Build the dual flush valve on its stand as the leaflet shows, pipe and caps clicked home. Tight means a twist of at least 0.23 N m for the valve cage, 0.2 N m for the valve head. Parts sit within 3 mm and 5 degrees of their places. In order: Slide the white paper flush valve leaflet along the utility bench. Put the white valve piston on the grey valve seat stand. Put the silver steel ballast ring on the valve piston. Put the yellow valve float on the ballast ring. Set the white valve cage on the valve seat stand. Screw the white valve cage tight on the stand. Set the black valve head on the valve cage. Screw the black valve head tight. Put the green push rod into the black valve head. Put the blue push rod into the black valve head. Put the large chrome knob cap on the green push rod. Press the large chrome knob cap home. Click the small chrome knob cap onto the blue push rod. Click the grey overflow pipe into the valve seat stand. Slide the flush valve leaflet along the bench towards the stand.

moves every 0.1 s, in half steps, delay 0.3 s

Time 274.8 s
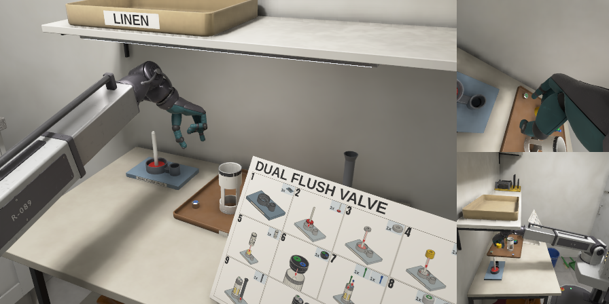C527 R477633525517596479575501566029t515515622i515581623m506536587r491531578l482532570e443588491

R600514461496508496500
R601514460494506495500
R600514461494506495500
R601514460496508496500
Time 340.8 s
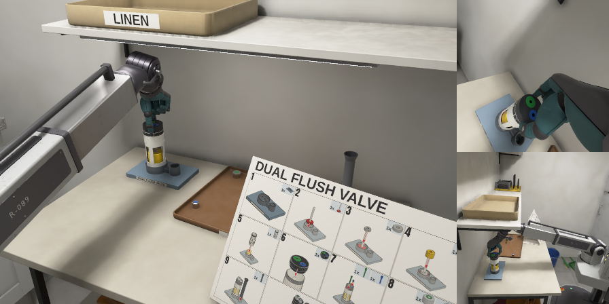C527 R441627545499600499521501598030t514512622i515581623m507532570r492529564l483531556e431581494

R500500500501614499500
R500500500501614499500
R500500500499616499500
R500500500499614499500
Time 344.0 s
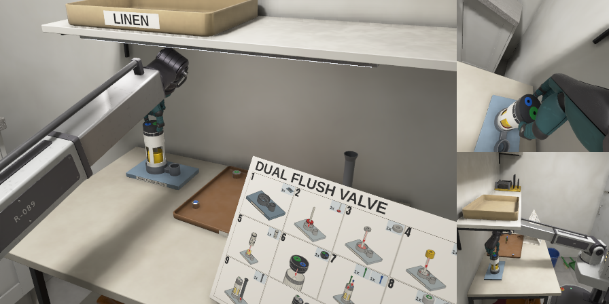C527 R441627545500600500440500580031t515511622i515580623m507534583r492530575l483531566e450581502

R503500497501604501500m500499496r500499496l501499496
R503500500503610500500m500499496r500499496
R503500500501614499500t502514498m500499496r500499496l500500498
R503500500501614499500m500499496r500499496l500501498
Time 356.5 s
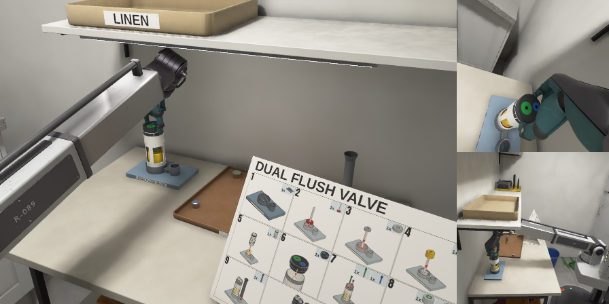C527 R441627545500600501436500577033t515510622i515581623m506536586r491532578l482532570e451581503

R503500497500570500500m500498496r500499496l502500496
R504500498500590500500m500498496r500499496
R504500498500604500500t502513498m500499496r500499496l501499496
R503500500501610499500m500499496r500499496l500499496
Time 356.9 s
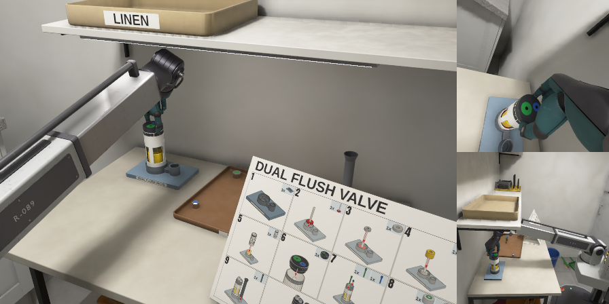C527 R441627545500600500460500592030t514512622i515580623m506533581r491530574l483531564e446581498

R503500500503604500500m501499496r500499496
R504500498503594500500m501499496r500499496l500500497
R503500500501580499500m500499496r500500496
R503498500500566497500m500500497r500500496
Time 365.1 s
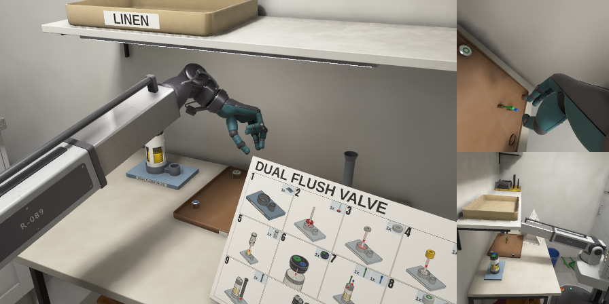C527 R518627500537579451580500560025t515526622i524566623m506566623r491532578l482532570e467590483

R517506491
hold
hold
hold
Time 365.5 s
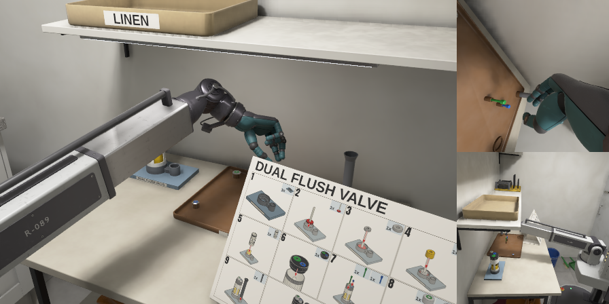C527 R527630494544573448576500565022t515529622i524566623m506566623r491532578l481532571e471594480

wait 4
R501520499
R504540498
R507558498
R508564497
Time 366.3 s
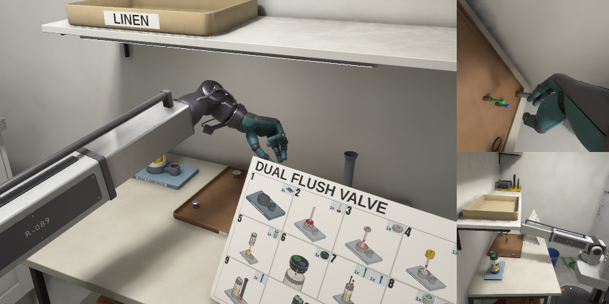C527 R527631494544573448576500565022t515529622i524566623m506566623r491532578l481532571e471595480

R506558497
R504548498t500503500i500499500m500498500
R501536499t500506500i500496500m500495500
R501528499
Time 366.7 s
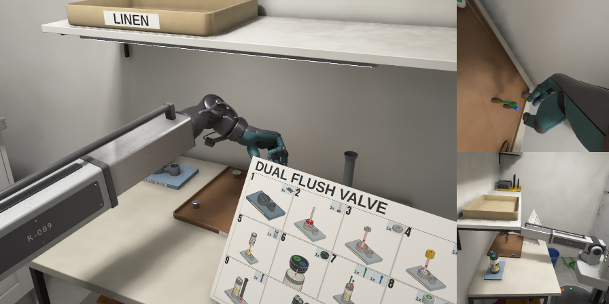C527 R528643494544573448576500565022t515529622i524566623m506566623r491532578l481532571e472605479

R501516499t500505500i500495500m500495500
Rt500505500i500495499m500495500
Rt500505500i500495499m500495500
Rt499505500i500496499m500495500
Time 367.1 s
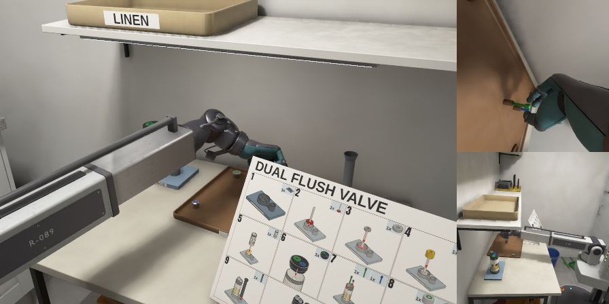C527 R528650494544573448576500565013t515534622i524563623m506562623r491532578l481532571e472611479

Rt500500499m500499500
Rt500505498i500501500m500498499l501500499
Rt501508496i499501500m499496498r500499496l502500497
Rt501508497i499500500l502499496
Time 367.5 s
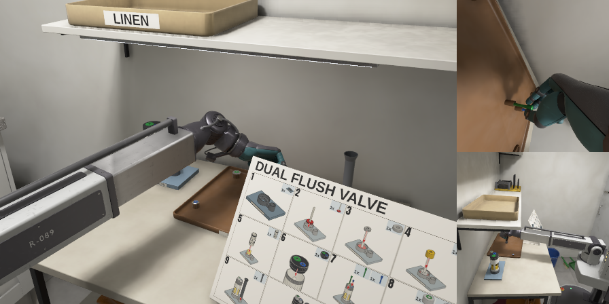C527 R528650494544573448576500565006t515537623i524558622m507558624r491532578l481532571e472611479

Ri499498500r500499496l502499496
Rt500505498i500497499m500496498r500499496l501499496
Rr500499496l501500497
Rr500499496l501500497
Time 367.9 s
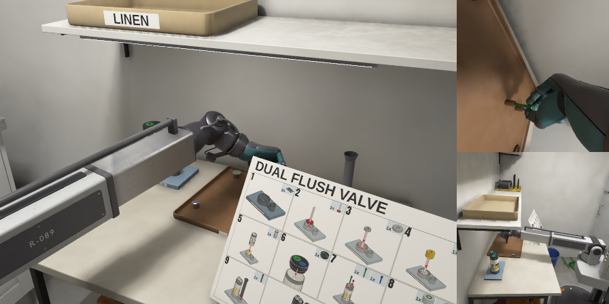C527 R528650494544573448576500565005t516539622i523560622m506558623r492531575l482531567e472611479

Rr500499496
hold
R503496500t499505499r500500497l501501499
R503474500
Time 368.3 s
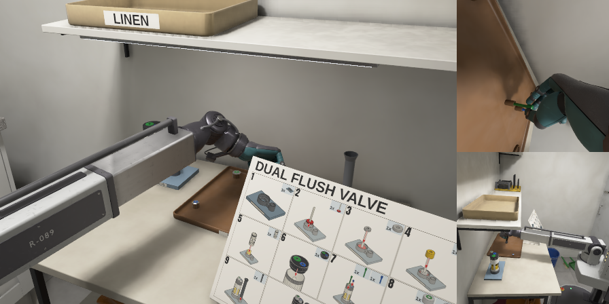C527 R528650494544573448576500565005t516538622i524559622m506557623r492530571l483530563e472611479

R500454503500496500500
R485446522500484500500
R471450547499470499500
R455458570499458499500
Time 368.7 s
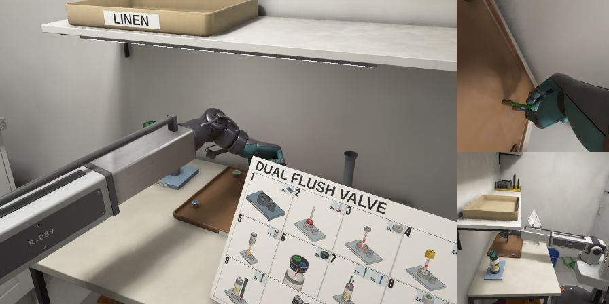C527 R528645494545573448576500566005t515538622i524559622m506558623r492530569l483531561e472606479

R446468583500448500500
R440472584501444501500
R436470579501440501500
R430468574501438501500
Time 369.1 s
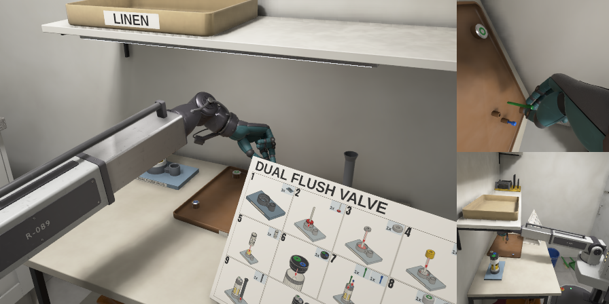C527 R520636508558572462554500584005t515538622i524559622m506557623r492530569l483531561e465599481

R424468569500436500500
R418468560501434501500
R416468553501432501500
R413466551501432501500
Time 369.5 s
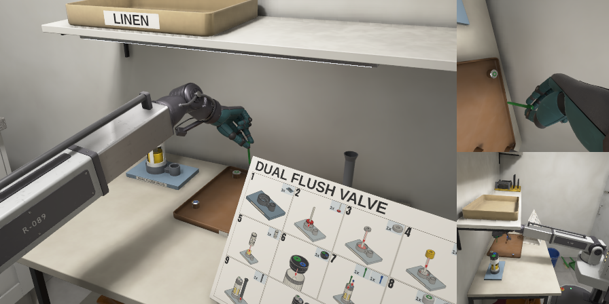C527 R505630525568572490513501599005t515538622i524559622m506557623r492530569l483531561e457593480

R413466551501432501500
R410468548500430503500
R410468542500430503500
R408466535501432501500
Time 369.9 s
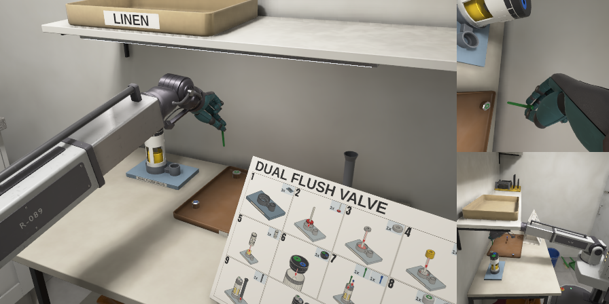C527 R486622537565572523466501594005t515538622i524559622m506557623r492530569l483531561e454587479

R404466531501432501500
R402466524500432503500
R403468520500432503500
R410470513500438503500
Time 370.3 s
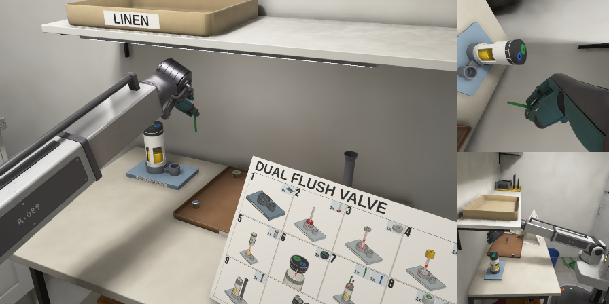C527 R466615546547572551426501567005t515538622i524559622m506557623r492530569l483531561e453581483

R418474507499444501500
R438480503499458501500
R459486501499470501500
R482494499
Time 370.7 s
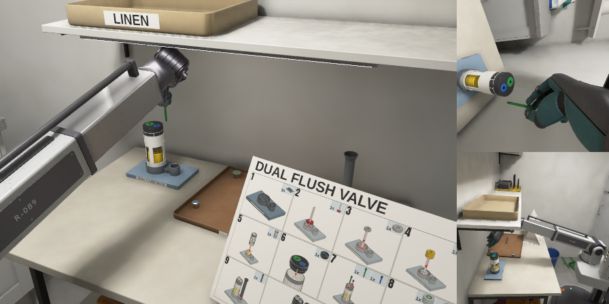C527 R446609550521572566404501530005t515538622i524559622m506557623r492530569l483531561e452576489

R494498500
R500500500500498503500
R501500499
hold
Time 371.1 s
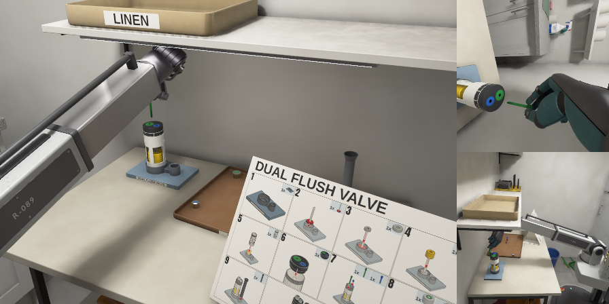C527 R440607550512572568401500517005t515538622i524559622m506557623r492530569l483531561e451574492

hold
hold
R501502482497500497500
R498504466494500497500
R498506466494500497500
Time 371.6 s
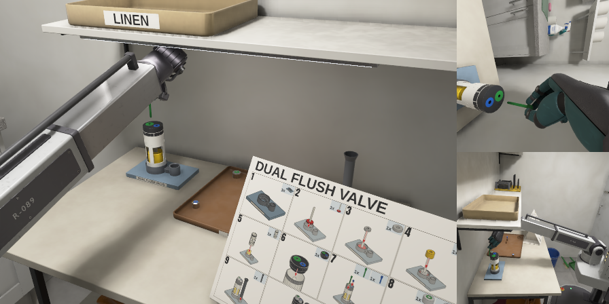C527 R439607550511572568401499516005t515538622i524559622m506557623r492530569l483531561e451574492

R499508480494500497500
R500508494494500497500
R500508500494500497500
R500508503494500497500
